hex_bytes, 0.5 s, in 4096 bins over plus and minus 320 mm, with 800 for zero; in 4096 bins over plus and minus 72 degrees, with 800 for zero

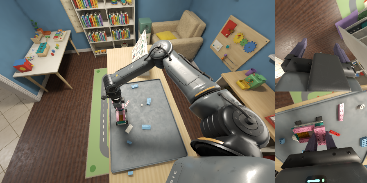R -136 713 317, 0 100 0, -14 0 99, 30. L -389 729 -542, 0 100 0, 58 0 82, 94. Base. Head -55 58. Camera 827, 0 85 53, 100 0 0

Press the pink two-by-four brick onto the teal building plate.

7FA7F986780A81E7FFFF2800800800800800800000800800800800800
